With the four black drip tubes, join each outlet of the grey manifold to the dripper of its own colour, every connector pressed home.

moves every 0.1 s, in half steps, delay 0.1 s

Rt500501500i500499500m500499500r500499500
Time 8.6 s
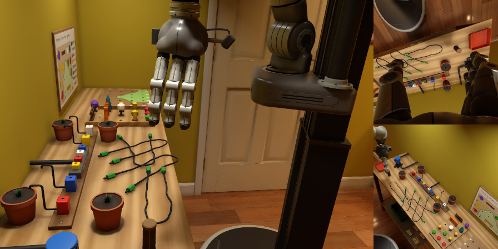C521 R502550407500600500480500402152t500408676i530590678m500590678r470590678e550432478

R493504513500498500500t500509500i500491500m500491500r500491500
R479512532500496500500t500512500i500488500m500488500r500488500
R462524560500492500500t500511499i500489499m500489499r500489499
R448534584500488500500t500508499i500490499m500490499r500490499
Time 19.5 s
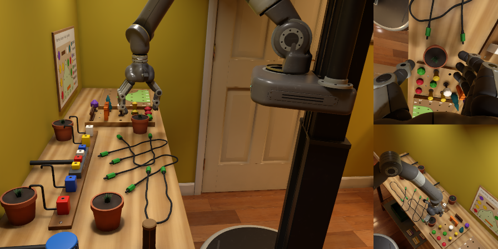C521 R461595540500600500405500468102t500436676i530561678m500562679r470561678e522450521

Rt500482502i500541493m500519501r500538494
Rt500478501i500549486m500525500r500548486
Rt500482499i500541484m500520498r500541482
Rt500489499i500523487r500528483
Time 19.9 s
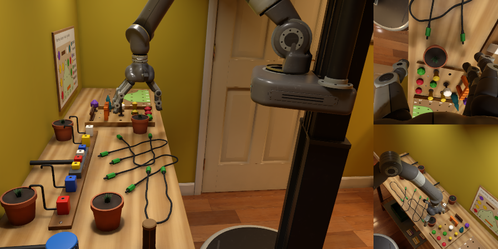C521 R461595540500600500405500468135t500421678i530597673m500580680r470597674e522450521

Rt500492498i500511492r500514490
Rt500495499i500508493r500506495
Rm500501500
R500498500t500508500m500491500
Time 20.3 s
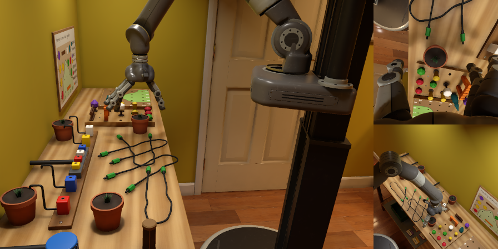C521 R461595540500600500405500468152t500408676i530621660m500590678r470625657e522450521

R502496499500502500500t500512500m500487500
R503494496t500511500m500488500
R503492496t500509499m500489500
R503490496501502502500t500508499m500489500
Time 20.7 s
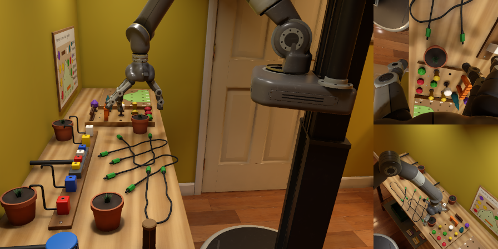C521 R462594540500600500405500469134t500419677i530624657m500577678r470621661e522449521

R504490495t500507500m500489500
R504488495t500507500m500489500
R506486494498502501500t500507500m500489500
R508484493t500508500m500488500
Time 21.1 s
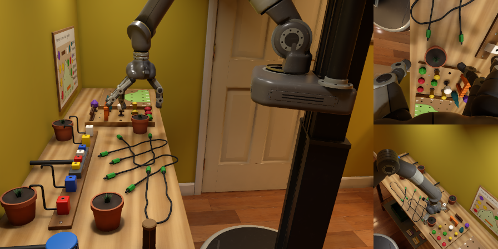C521 R462592539499600500405499470113t500427676i530624657m500564678r470621661e524447520

R508482493499502503500t500508500m500488500
R507482492499504503500t500508500m500488500
R509482491500504500500t500509499m500488494
R510480490500504500500t500509499m500488489
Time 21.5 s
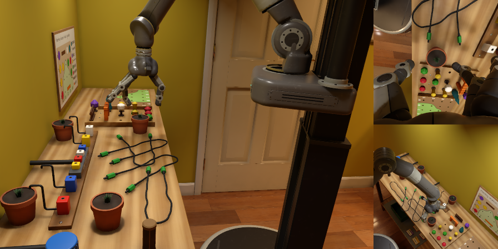C521 R464588537497600500404497473090t500436676i530624657m500549678r470621661e527444519

R511480487499504503500t500510500m500487483
R515482485499506503500t500510500m500489487
R515484482499506503500t500510499m500490492
R517492481499506503500t500511493m500490498
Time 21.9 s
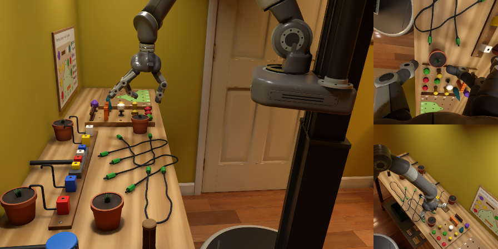C521 R467584534496600499403496477063t500446676i530624657m500533661r470621661e532441516

R517502481499506503500t500512488m500495500
R515512482499506503500t500513483m500495500
R513520486499504503500t500512487
R510524490499504503500t500509493
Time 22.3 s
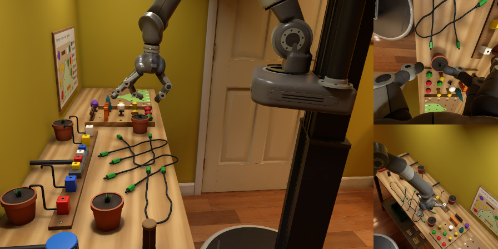C521 R470585530493600499402493481039t500462662i530624657m500525660r470621661e535438514

R509526491t500507498
R507526492498502501500t500505500
R505528493t500505501
R504528495t500504500i500500501m500498499
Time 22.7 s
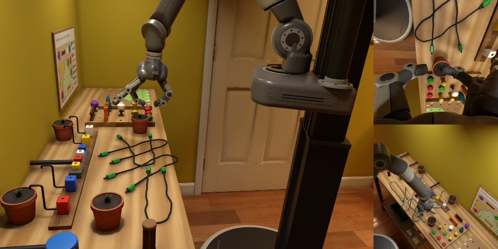C521 R472591528492600499402492483030t500471657i530624657m500524660r470621661e532440515

R504526495500502500500t500507498i500498503m500491496r500501499
R505526497t500501499i500499501m500497499r500504496
R503524498t500505498i500496503m500492497r500501499
R500522500t500499501i500502498m500505502r500505496
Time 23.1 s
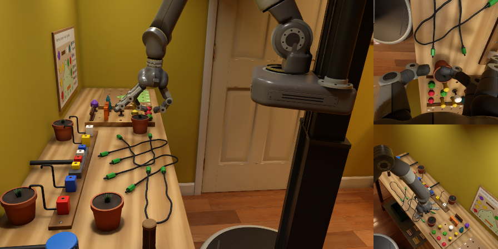C521 R473597527492600499402492484020t500475657i530622660m500519658r470620662e528443516

R500522500r500503497
R500520500499500503500i500505496r500505496
R502518499i500505496r500505496
R502516499
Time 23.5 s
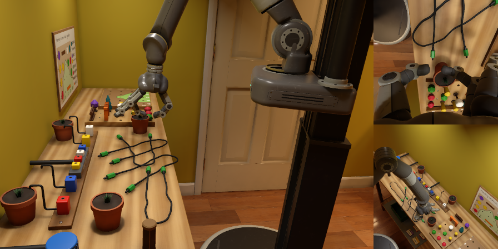C521 R473601527491600498402491484024t500475658i530622659m500523659r470620661e526446517

R499514498i500502498
R497512499
R500512500i500502498
R503510501
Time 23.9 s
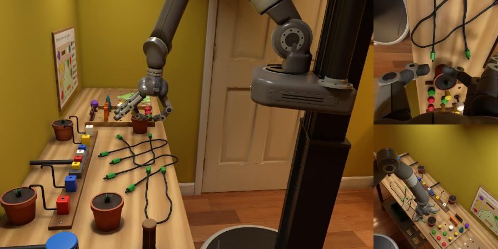C521 R473604527491600498402491484025t500474657i530623659m500523660r470625657e523448518

R500508500
R500508500
R500506500
R500504500
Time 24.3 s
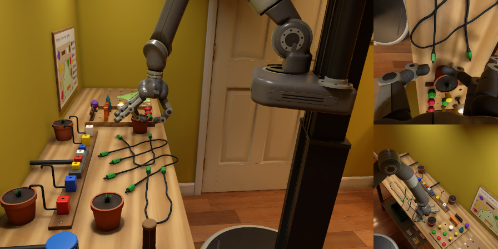C521 R473607527491600498402491484025t500474658i530623659m500523660r470625657e522449518

hold
hold
hold
R502510492
R503520485
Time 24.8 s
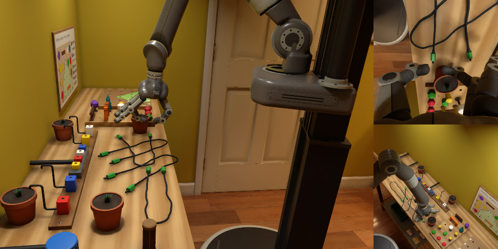C521 R473607527491600498402491484025t500474658i530623659m500523660r470625657e522449518

R504532479
R503540477
R504544482
R501542490
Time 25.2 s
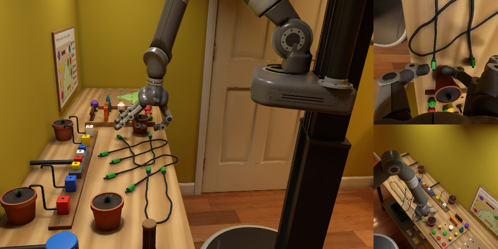C521 R474614523491600498402491484025t500474658i530623659m500523660r470625657e517454517

R500532496
R502522499500502500500
R500510500
hold
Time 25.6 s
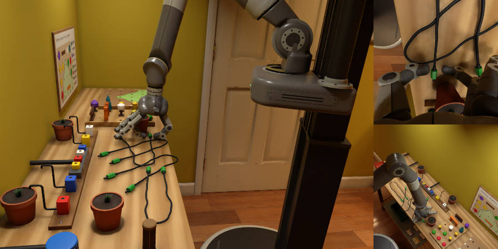C521 R474621521492600498402491484025t500475657i530623659m500523660r470625657e513459517

Rt500499502
hold
Rt500498503
hold
Rt500502502i500502498m500496500
Rt500504501
Rm500496501
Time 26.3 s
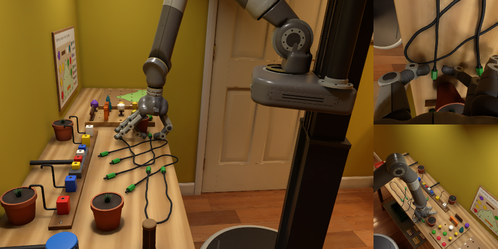C521 R474621521492600498402492485024t500475657i530623659m500523660r470625657e513459517

Rt500498501m500496501
Rm500495501
Rm500495500
Rm500494500
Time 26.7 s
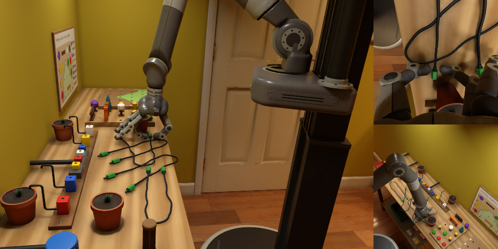C521 R474621521492600498402492485018t500476657i530622660m500518661r470625657e512459517

Rm500494499
Rm500494499
Rm500495500
Rm500495500
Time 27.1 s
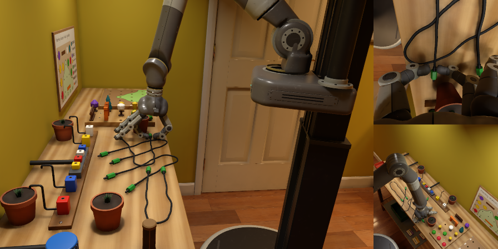C521 R474621521492600499402492485012t500476657i530622660m500512660r470625657e512459517

Rm500495500
Rm500495500
Rt500503501m500498499r500499501
Rt500506499i500500499m500495496r500496503
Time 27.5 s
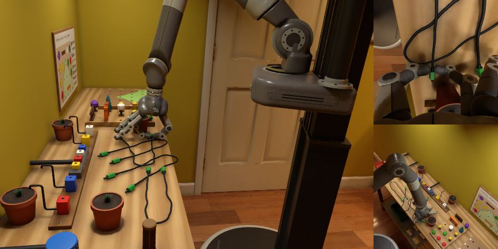C521 R474621521492600499402491485006t500476657i530622660m500506660r470625657e512459517

Rt500510498i500497503m500490494r500493506
Rt500508498i500494505m500492495r500493506
R498500501t500505499m500495498r500492506
R498496501t500506499m500494497r500492506
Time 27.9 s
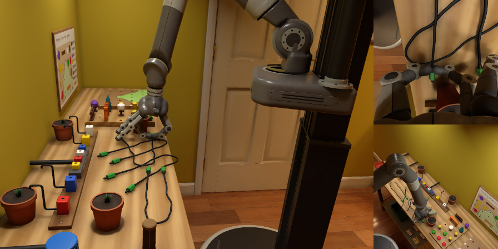C521 R474621521492600499402492485000t500479657i530618663m500503658r470620661e512459517

Rt500506498i500498502m500492496r500493505
Rm500493496r500493504
hold
Rt500506497m500491495r500496503
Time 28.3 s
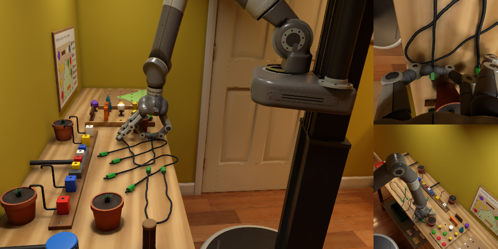C521 R474621521491600499402491485000t500481658i530614666m500504660r470610668e513459517

R500496500t500507497m500490495r500498501
R500476500i500503497m500489494r500501499
R499450498t500508497i500504497r500503498
R497418495503508505500t500508496m500488492
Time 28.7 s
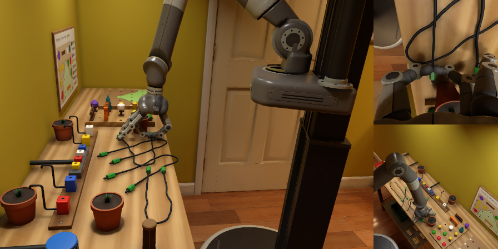C521 R474619521491600498402491485000t500481658i530612667m500503660r470606670e514457517

R496400489503516510500t500509496i500503497m500487492r500500501
R490406483504526516500i500501499m500486491r500497502
R486422478506534522500t500510495m500485490
R484438475505536525500r500499500
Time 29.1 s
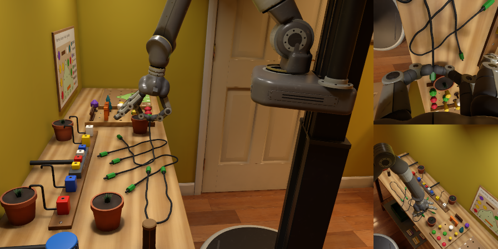C521 R472599519483599502401484496000t500482658i530612667m500504661r470609669e527443508

R485452477502536524500t500511494m500484489
R486462478500534525500i500504497m500483488r500502499
R485464477499534528500t500512494r500502499
R483462473499538531500i500505496m500482487
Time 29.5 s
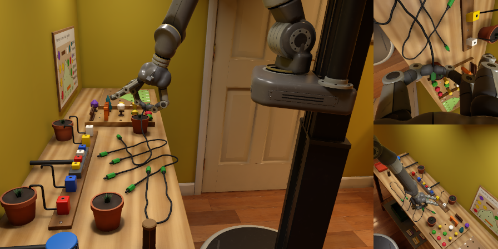C521 R468587514467594511409465523000t500482658i530611668m500504661r470608669e538436495

R482456471497540536500t500512493m500481487e538490440
R481456470495542540500e535492453
R479458471489542543500t500513492m500480485e526498460
R474462466489540545500e512504468
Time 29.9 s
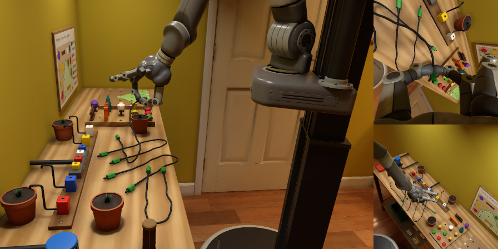C521 R464578508448583521433445549000t500482658i530612667m500504661r470609669e546433482

R473470465487538546500t500514492i500503498m500478484r500499500e496512468
R472482463482534546500e479524459
R469492460481530547500t500515491m500477483r500499501e466536448
R466502460481528547500
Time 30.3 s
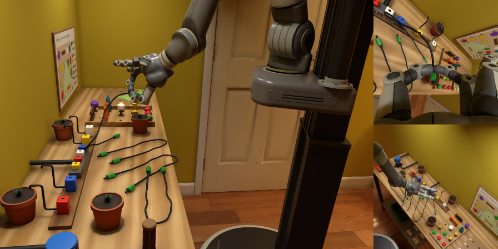C521 R458570502432567531467435569000t500482658i530613667m500504661r470608669e546435475

R463512459479526548500t500516490m500476481r500498501
R463520459477522549500
R462524457477518549500t500517490i500499501m500475480r500498501
R460526458474516551500
